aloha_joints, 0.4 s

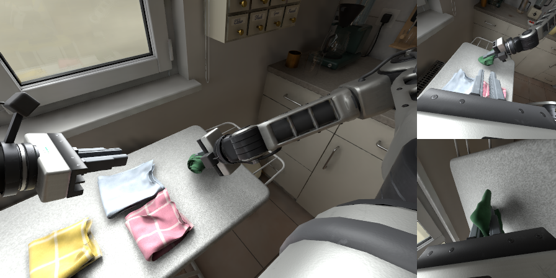R joints 79 75 -115 128 -163 44 -12, 427 -266 916, 67 12 -73, -72 -13 -68, 11. L joints 118 26 -132 114 37 7 65, 406 -64 1076, 12 -84 -53, -99 -15 2, 13. Torso joints 474. Base. Head -37 43. Camera 106 -50 1353, 58 -44 -68, -60 -80 0
[2.061, 0.445, -2.295, 1.990, 0.650, 0.123, 1.136, 0.12, 1.378, 1.301, -2.004, 2.228, -2.846, 0.773, -0.203, 0.10, 0.474, 0.000, 0.000, 0.000, -0.649, 0.750]

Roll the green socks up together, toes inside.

[2.060, 0.445, -2.295, 1.990, 0.650, 0.122, 1.135, 0.12, 0.781, 1.325, -1.404, 2.236, -2.871, 0.803, -0.338, 0.05, 0.475, 0.000, 0.000, 0.000, -0.649, 0.750]
